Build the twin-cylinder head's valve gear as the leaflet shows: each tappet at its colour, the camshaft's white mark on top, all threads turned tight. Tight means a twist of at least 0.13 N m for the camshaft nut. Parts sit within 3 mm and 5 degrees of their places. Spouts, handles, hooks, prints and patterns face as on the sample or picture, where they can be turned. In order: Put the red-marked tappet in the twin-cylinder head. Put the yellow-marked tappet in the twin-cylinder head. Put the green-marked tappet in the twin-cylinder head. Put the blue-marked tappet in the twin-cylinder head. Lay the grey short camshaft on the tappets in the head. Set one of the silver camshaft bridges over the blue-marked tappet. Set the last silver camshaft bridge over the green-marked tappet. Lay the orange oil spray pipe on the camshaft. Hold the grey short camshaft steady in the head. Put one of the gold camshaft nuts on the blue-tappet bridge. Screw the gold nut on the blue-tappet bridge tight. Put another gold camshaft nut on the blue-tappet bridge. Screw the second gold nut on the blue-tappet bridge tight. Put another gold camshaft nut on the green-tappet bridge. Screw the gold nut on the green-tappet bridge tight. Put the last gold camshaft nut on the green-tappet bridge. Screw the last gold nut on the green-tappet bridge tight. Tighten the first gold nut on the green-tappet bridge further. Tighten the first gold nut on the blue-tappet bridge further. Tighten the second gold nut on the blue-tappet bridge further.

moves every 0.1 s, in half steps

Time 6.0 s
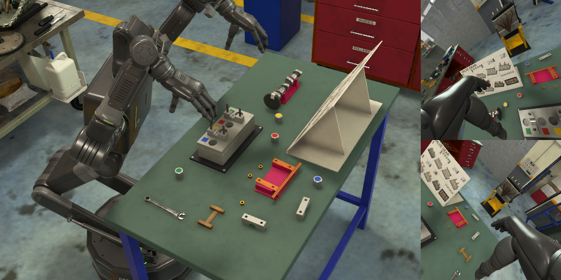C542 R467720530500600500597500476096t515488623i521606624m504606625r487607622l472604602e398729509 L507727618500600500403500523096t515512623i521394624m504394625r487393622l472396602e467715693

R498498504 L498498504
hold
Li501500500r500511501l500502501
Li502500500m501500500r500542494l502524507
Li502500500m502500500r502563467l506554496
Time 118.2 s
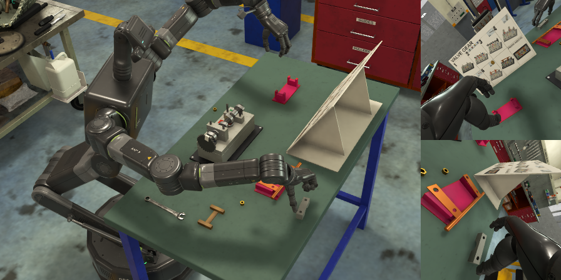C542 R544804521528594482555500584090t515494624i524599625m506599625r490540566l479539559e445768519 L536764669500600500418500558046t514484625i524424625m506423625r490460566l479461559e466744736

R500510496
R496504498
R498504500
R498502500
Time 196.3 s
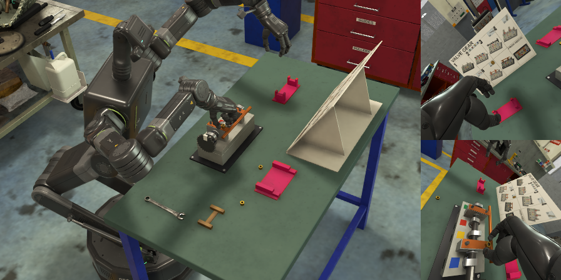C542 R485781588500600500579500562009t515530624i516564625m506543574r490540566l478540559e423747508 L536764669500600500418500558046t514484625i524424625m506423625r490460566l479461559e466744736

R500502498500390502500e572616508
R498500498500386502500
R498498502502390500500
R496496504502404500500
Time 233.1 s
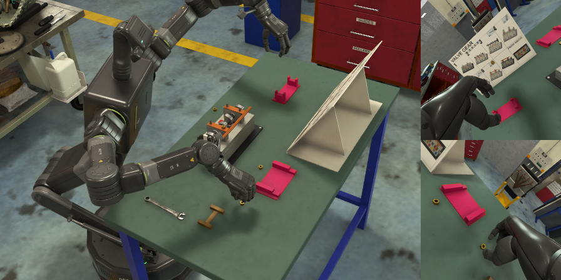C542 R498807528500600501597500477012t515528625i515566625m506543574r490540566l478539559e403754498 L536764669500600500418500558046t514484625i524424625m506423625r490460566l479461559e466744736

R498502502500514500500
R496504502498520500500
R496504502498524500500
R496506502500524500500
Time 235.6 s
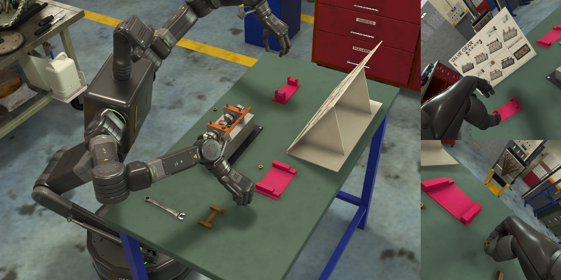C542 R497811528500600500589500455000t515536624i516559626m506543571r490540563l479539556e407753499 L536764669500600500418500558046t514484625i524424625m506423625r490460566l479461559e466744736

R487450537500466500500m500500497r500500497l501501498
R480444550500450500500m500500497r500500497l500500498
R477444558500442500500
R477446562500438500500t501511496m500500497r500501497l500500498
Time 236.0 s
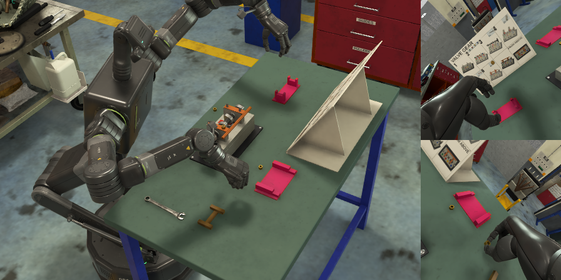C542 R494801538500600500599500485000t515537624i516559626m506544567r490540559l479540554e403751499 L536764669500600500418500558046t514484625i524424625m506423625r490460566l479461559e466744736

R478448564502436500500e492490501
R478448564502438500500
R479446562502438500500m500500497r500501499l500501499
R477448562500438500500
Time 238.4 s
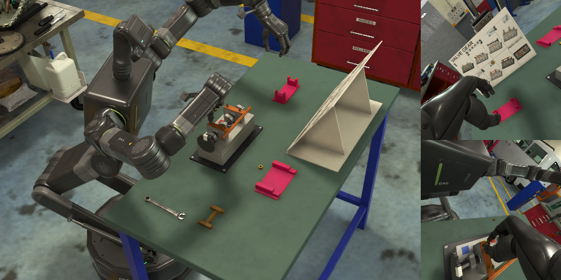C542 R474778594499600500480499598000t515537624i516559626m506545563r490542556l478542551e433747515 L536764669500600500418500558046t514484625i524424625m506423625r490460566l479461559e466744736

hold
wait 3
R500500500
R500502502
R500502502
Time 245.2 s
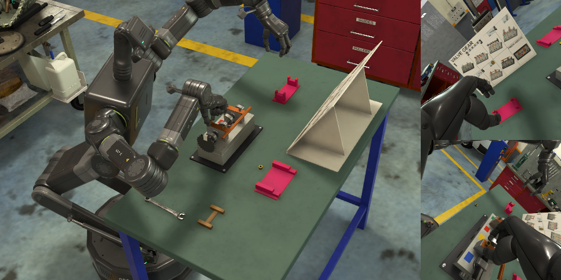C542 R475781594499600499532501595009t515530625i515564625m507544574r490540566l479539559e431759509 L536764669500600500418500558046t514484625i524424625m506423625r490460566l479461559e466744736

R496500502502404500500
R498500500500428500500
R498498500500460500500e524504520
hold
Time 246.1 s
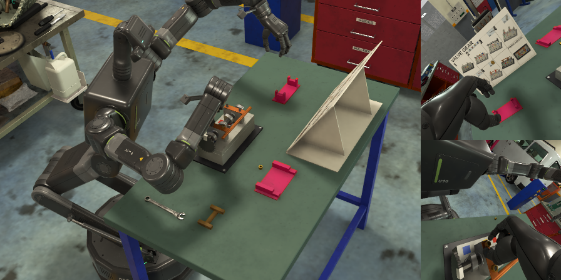C542 R474781595499600500480500598009t515530625i515564625m507544574r490540566l478539560e441764515 L536764669500600500418500558046t514484625i524424625m506423625r490460566l479461559e466744736

hold
hold
hold
Rt500504500i500496500
R496498500500504498500t500506500i500495500
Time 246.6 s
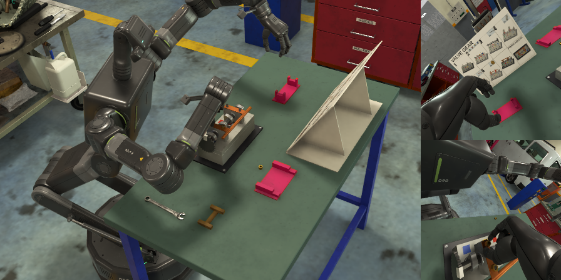C542 R475781594499600500480500598006t515532625i515562626m507544574r490540566l478539560e441764516 L536764669500600500418500558046t514484625i524424625m506423625r490460566l479461559e466744736

R496498500500506498500t500503500i500497500
R496498498500510500500t500505499i501495499
R498498498500520500500t501510497i502490497m500500497r500501498l501501498
R498498498500532500500t501514495i502486495r500500497
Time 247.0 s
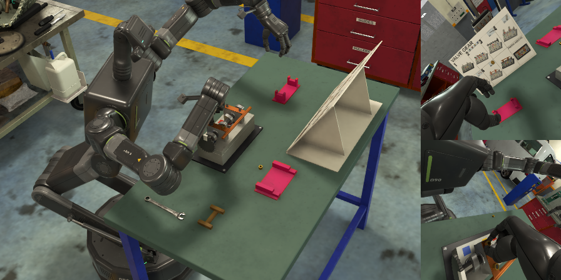C542 R475782594500600500491500600001t515536624i516559625m507544572r490540565l479539558e439764514 L536764669500600500418500558046t514484625i524424625m506423625r490460566l479461559e466744736

R498498498500552500500m500500497l501501497
R498498498500572500500m500500497r500500497e454476470
R496498498500590498500m500500497r500500497l500500498
R496498498500600498500i502487495m500500497r500500497l500500498
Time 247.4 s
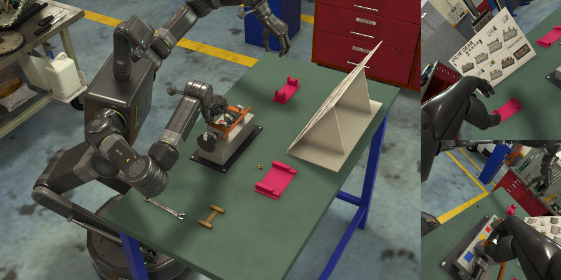C542 R475782594500600500545500589000t515536624i516559625m507544569r490540561l479540556e430759508 L536764669500600500418500558046t514484625i524424625m506423625r490460566l479461559e466744736

R498498498500604500500t502513496m500500497r500500497l500500498
R498498500500604500500e485440511
R498498500500606500500m500500497r500501497l500501498
R496498500500608500500
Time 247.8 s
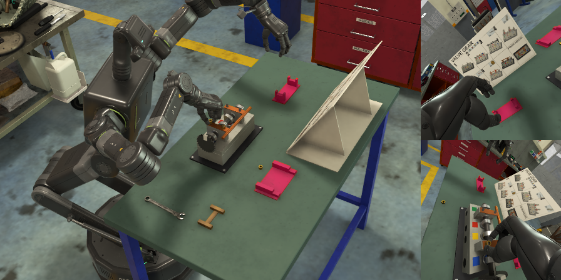C542 R474782594499600500595501533000t515536624i516558625m507544566r490540558l478541553e427747510 L536764669500600500418500558046t514484625i524424625m506423625r490460566l479461559e466744736

R498498500500612500500t501513496m500500497l500501498e530418565
R498498500500614500500
R498498500500616498500t501512496i502488496m500501498r500501499l500501498
R498498500500616500500e529418607
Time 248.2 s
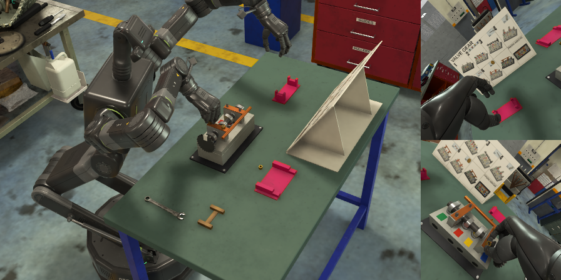C542 R474782594500600501588500453001t515535624i516558625m507545563r490541557l478542551e434731526 L536764669500600500418500558046t514484625i524424625m506423625r490460566l479461559e466744736

R498498500500616500500e512416611
R498498500498618500500t502512496i501490497r499502499e504424615
R498498500500618500500i501491497
R498498500500616500500t502511497i501492497e513472585
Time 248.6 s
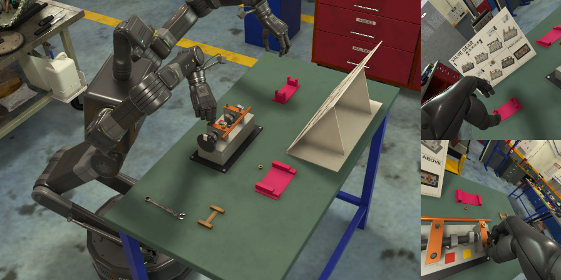C542 R474782594501600500523500403001t514535624i516558625m507545563r490543556l478542550e436717548 L536764670500600500418500558046t514484625i524424625m506423625r490460566l479461559e466744736

R498498498502616500500t502509497i501493497e507474581
R498498500502616500500t503509498i501494498
R498498500502606502500e498482566
R498500500502592502500t503513496i501492497e472464590
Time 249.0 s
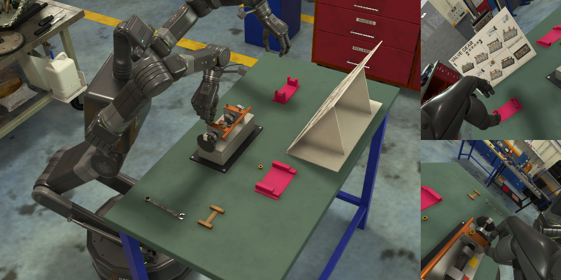C542 R474782594500600499447499415002t514534625i516557625m507545563r490543556l478542550e436712563 L536764669500600500418500558046t514484625i524424625m506423625r490460566l479461559e466744736

R498498500502564498500t503512496i501493498e467466581
R498498500502530498500i501494498
R498498498504508500500t504510497
hold
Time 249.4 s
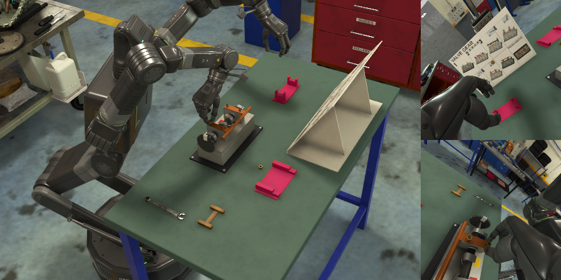C542 R474782594500600499430500429001t514535624i516557625m507545563r490543556l478542550e432708573 L536764669500600500418500558046t514484625i524424625m506423625r490460566l479461559e466744736

Ri501494498
R498498500502492500500t502505499i501497499
R498498500502478500500t500501500i500501500e505504488
R498498500502454500500t500499500e513512463
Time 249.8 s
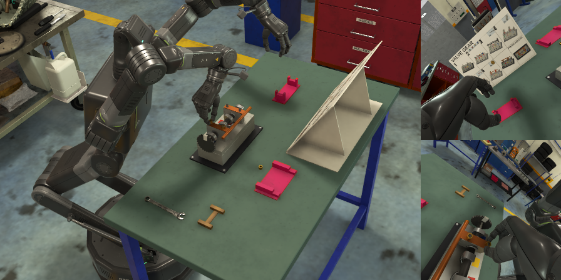C542 R474782594500600499438500421003t515534625i516558625m507545563r490543556l478542550e432708572 L536764669500600500418500558046t514484625i524424625m506423625r490460566l479461559e466744736

R498498498502424500500t500499500i500502500
R498498498502402500500t500498500i500502500
R496498500500392500500t500498500i500503500
R496498502500388500500t499498499i499502500e493514423
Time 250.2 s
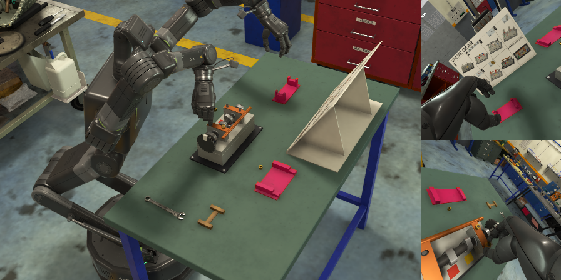C542 R474782594500600500506500400007t515531625i516561625m507545563r490543556l478542550e430708562 L536764669500600500418500558046t514484625i524424625m506423625r490460566l479461559e466744736

R498498500500386500500
R500500496502386500500t500499500i499501500m500499504r500498504l500498503
R498498498502386500500i500502500r500499503l500499503e492548389
R498498500500388500500m499499508r500498507l501498506
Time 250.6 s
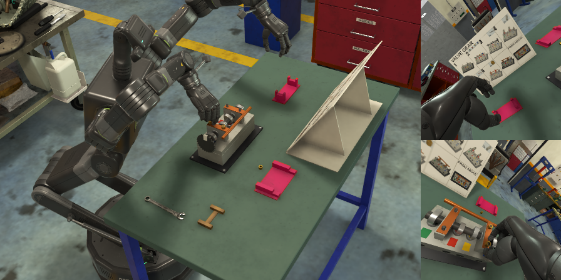C542 R474781594499600500578501438009t514530624i515563625m507544566r490542559l478541553e428715540 L536764669500600500418500558046t514484625i524424625m506423625r490460566l479461559e466744736

R498498498500388500500m499500505r500500504l501499503
R498500498500386500500r500500504l501498503
R498500498502386500500m500500502r500500502l501499503e468586403
R498498498502390500500m500500502r500500502
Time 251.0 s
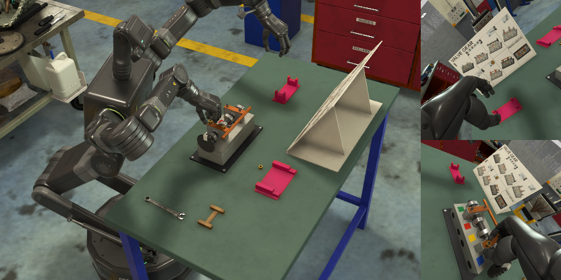C542 R474782594499600500599501516009t514530625i516564625m506544571r490541564l479539558e423731518 L536764669500600500418500558046t514484625i524424625m506423625r490460566l479461559e466744736

R498498500502396500500m500500502r500500502
R500498500502398500500m500500502l500500501e506590454
R500498500500396500500m500500502r500499501e537608471
R500500500500392500500m500500502e555608493
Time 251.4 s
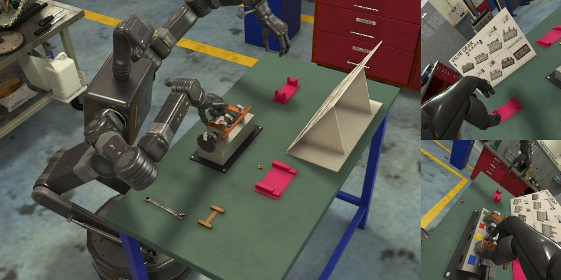C542 R474781594500600499561501579009t514530625i516564625m506543573r490541565l479539559e425750508 L536764669500600500418500558046t514484625i524424625m506423625r490460566l479461559e466744736

R498500500500388500500r500499501
R498498500502390500500
R498498502502402500500
R498500502500424500500
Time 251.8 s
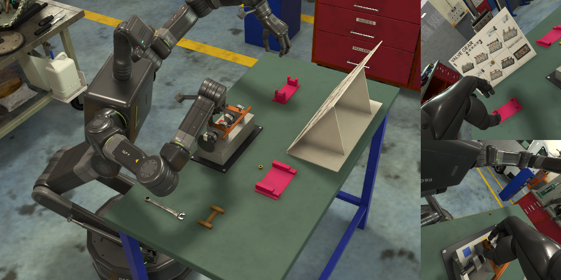C542 R475782594499600500492500600009t514530625i516564625m506543574r490540566l479539559e437763513 L536764669500600500418500558046t514484625i524424625m506423625r490460566l479461559e466744736

R498498500500456500500
hold
hold
hold
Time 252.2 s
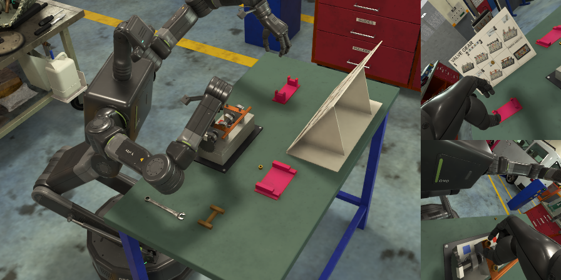C542 R475781594499600500479500598009t514530625i516564625m506543574r490540566l479539559e441765516 L536764669500600500418500558046t514484625i524424625m506423625r490460566l479461559e466744736

hold
R498500500500502498500t501504500i500499501
R498500500500504498500t501506500i500497501
R496500500500508500500i500496500e492492495
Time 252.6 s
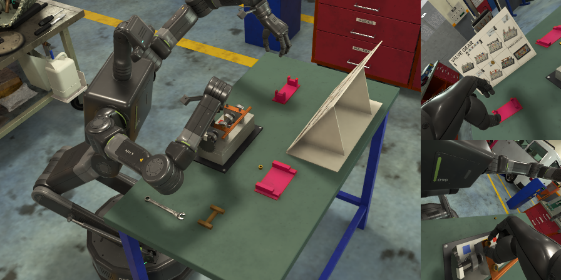C542 R475782594500600500481500598004t515534625i516562626m506543574r490540566l479539559e441765515 L536764669500600500418500558046t514484625i524424625m506423625r490460566l479461559e466744736

R496498498500510500500t500503499
R496498498500520500500t500507498i501493498m500500499r500500499l500501499
R498498500500532500500t501512496i502488496m500500497r500500497l501501498
R498498498500552500500t502514495i502486495l501501497
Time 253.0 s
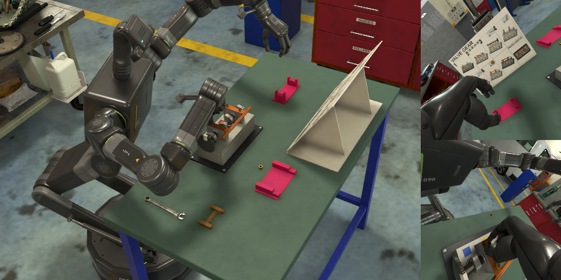C542 R475782594499600500500500600000t515536624i516559625m506544572r490540564l479539558e437763513 L536764669500600500418500558046t514484625i524424625m506423625r490460566l479461559e466744736

R498498498500572500500m500500497r500500497
R496498498500588498500m500500497r500500497l501500498e450464474
R496498500500600498500m500500497r500500497l500500498
R498498500500604500500m500500497r500500497l500500498
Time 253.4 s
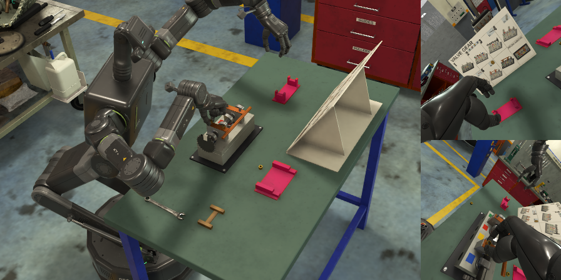C542 R474782594500600500561500579000t515536624i516559625m506544569r490540561l479540555e428757507 L536764669500600500418500558046t514484625i524424625m506423625r490460566l479461559e466744736

R498496500500606500500
R498498500500606500500m500500497r500501497l500501498
R498498500500610500500e518422548
R498496500500610500500
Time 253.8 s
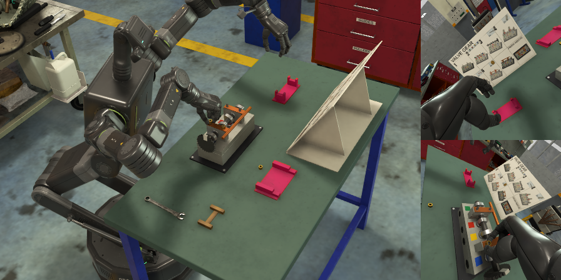C542 R474782594499600500599501513000t515536624i516558625m507544566r490541558l478541553e428743513 L536764669500600500418500558046t514484625i524424625m506423625r490460566l479461559e466744736

R498498500500614500500t501513496m500500497r500501498l500501498
R498498500500616498500e542424596
R498498500500616498500e527416607
R498498500500616500500i502489496m500501499r500501499e517422610
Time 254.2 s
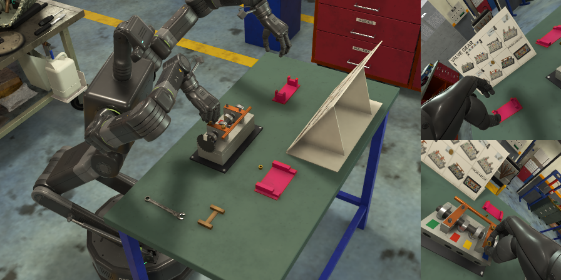C542 R474782594500600500576500435001t515535624i516558625m507544563r490542556l478541551e435726532 L536764669500600500418500558046t514484625i524424625m506423625r490460566l479461559e466744736

R498498500500618500500e506428611
R498498498500616500500e509450601
R498498498500616500500
R498498498500616500500e509478579
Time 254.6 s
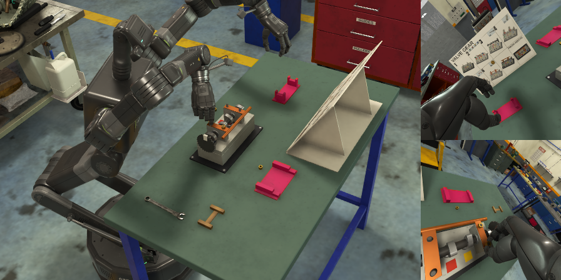C542 R474782594501600499502499400001t514535624i516557625m507545563r490542556l478542551e437716552 L536764670500600500418500558046t514484625i524424625m506423625r490460566l479461559e466744736

R498498498502614500500e504484567
R498498500502606500500e492478568
R496498500502592502500t504515495r499501500e474466586
R498496500502564500500e469466580
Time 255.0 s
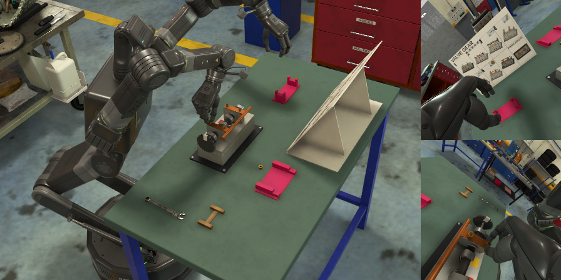C542 R474782594500600498436499423001t514535624i516557624m507545563r490543556l478542551e434710568 L536764669500600500418500558046t514484625i524424625m506423625r490460566l479461559e466744736

R498498498502530498500
R498498498
hold
R498498498502500500500
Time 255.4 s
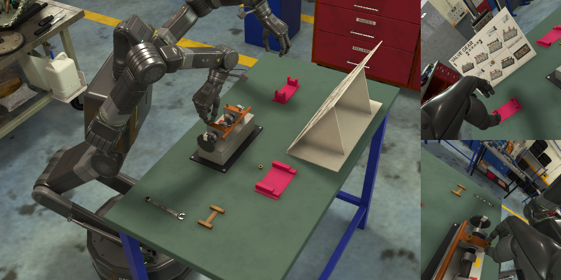C542 R474782595500600499430499428001t515535624i516557625m507545563r489543556l478542551e432708573 L536764669500600500418500558046t514484625i524424625m506423625r490460566l479461559e466744736

R498498498502492500500t502507498i501495498
R498496498502480500500t501500500i500499500e503504486
R498496498502454500500t500499500i500501500e511512461
R498498498502424500500t500498500i500502500e506510450
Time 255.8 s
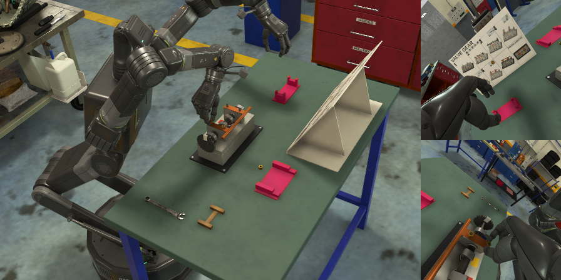C542 R474782594500600500449500414003t515533625i516559625m507545563r489543556l478542551e433708569 L536764669500600500418500558046t514484625i524424625m506423625r490460566l479461559e466744736

R498498498502402500500t500498500i500502500
R496498500500390500500t500498500i500503500e485500446
R496498502500388500500i500501500e490512425
R498500500500388500500
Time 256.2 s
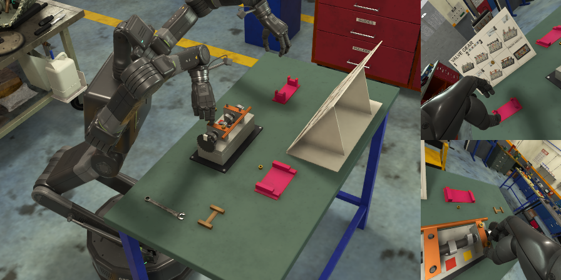C542 R474782595500600500526500404007t515531625i516561625m507545563r489543556l478542551e430709556 L536764669500600500418500558046t514484625i524424625m506423625r490460566l479461559e466744736

R500500498502386500500t500499499i499501500m500498503r500498503l500499503
R498498498502386500500t500499500m500498505r501497504e487546390
R496496498500386500500i499502501m500499507r500498506l501497504
R498498498500386498500r500500504l501499505
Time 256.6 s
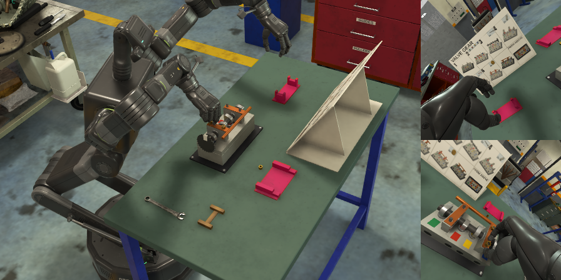C542 R474782594500600500589500455008t515530624i515563625m507543569r490540561l478539555e427718534 L536764669500600500418500558046t514484625i524424625m506423625r490460566l479461559e466744736

R498498498500388498500i500501500r500500503l500500503
R498500498500386500500m500500502r500500502l500501503e470586401
R498500498500390500500m500500502r500500502l500500502
R498498500502396500500m500500502r500500502
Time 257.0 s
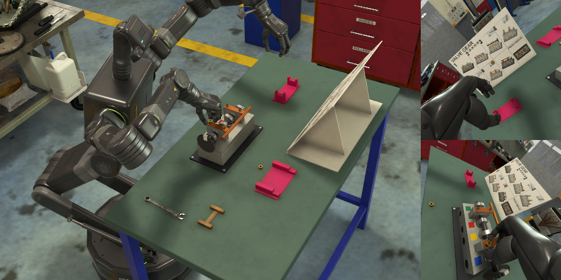C542 R474782594500600499594500534008t515530625i515564625m507543572r490540564l478539559e422735514 L536764669500600500418500558046t514484625i524424625m506423625r490460566l479461559e466744736

R500498500502398502500m499500502r500500502e506588456
R500498500500398502500m499500502l501500501e536606473
R500500500500396500500e551606490
R498500500502392500500
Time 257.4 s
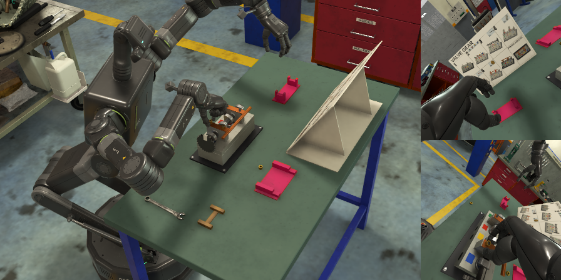C542 R475782594500600500546500589008t515530625i516564625m506543574r490540566l479539560e428756508 L536764669500600500418500558046t514484625i524424625m506423625r490460566l479461559e466744736

R498498500502390500500
R498500502500400500500
R498498502500420500500
R498498500500454500500
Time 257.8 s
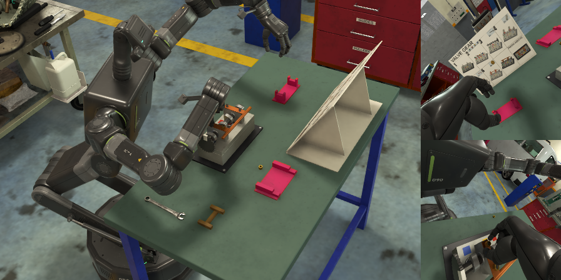C542 R475782594499600500482500598008t515530625i516564625m506543574r490540566l479539560e439764514 L536764669500600500418500558046t514484625i524424625m506423625r490460566l479461559e466744736

hold
hold
hold
Rt500503500i500498500
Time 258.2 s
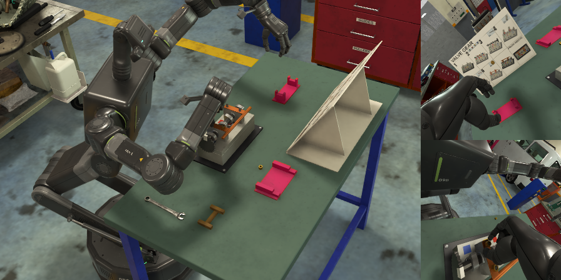C542 R474782594500600500480500598008t515530625i516564625m506543574r490540566l479539560e440765515 L536764669500600500418500558046t514484625i524424625m506423625r490460566l479461559e466744736

R498500500500504500500t500505500i500496500
R498500500500508500500t500505500
R498498500500510500500t500501500
R496498498500518500500t500505499i500496499l500500499
